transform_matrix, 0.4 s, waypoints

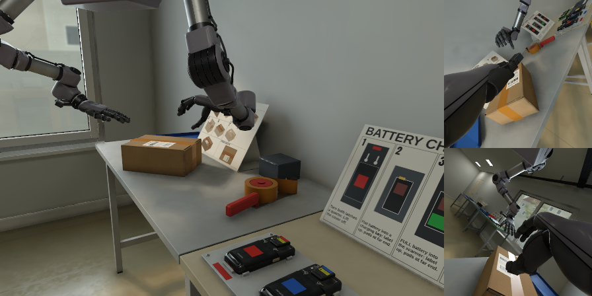R 192 -133 231, -8 70 -71, -8 71 70, 53, tips 14 11 124, 23 79 125, 5 79 125, -14 79 122, -35 80 110. L 139 209 163, 8 -26 -96, -27 92 -27, 29, tips 56 -104 75, 30 -142 97, 5 -153 103, -20 -144 98, -44 -122 85. Base. Camera -823 -673 434, 90 36 -26, 37 -93 1
right matrix: -0.994 -0.079 -0.079 0.192 -0.111 0.710 0.696 -0.133 0.001 0.700 -0.714 0.231; gripper: 0.053; thumb: 0.014 0.011 0.124; index: 0.023 0.079 0.125; middle: 0.005 0.079 0.125; ring: -0.014 0.079 0.122; little: -0.035 0.080 0.110
left matrix: -0.959 -0.270 0.080 0.139 -0.282 0.924 -0.259 0.209 -0.004 -0.271 -0.963 0.163; gripper: 0.029; thumb: 0.056 -0.104 0.075; index: 0.030 -0.142 0.097; middle: 0.005 -0.153 0.103; ring: -0.020 -0.144 0.098; little: -0.044 -0.122 0.085
base: 0.000 0.000 0.000

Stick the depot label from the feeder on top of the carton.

right matrix: -0.994 -0.078 -0.081 0.170 -0.112 0.704 0.701 -0.156 0.002 0.706 -0.708 0.259; gripper: 0.051; thumb: 0.015 0.013 0.124; index: 0.024 0.079 0.125
left matrix: -0.960 -0.269 0.079 0.111 -0.280 0.923 -0.263 0.226 -0.002 -0.274 -0.962 0.191; gripper: 0.030; index: 0.030 -0.143 0.097; middle: 0.005 -0.154 0.102
